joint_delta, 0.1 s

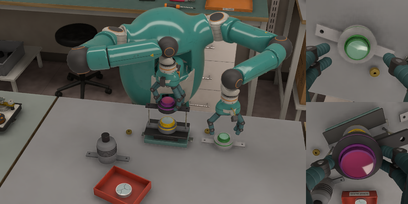R joints 109 59 -67 115 109 -96 37, 386 -106 170, -1 0 -100, 71 71 0, 62, tips 0 -39 145, 12 40 147, -12 39 146. L joints 100 49 -74 95 -84 89 -31, 483 91 65, -2 -1 -100, -16 -99 1, 78, tips 0 48 145, 12 -48 147, -12 -47 147. Torso joints 461. Base. Camera 1516 -469 1051, -78 21 -59, 27 96 -2

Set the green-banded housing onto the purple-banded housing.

R499499498506494503505485t500529493i500475495m500478496 L500500500500500500500499t500500500i500499500m500500500 B500500500
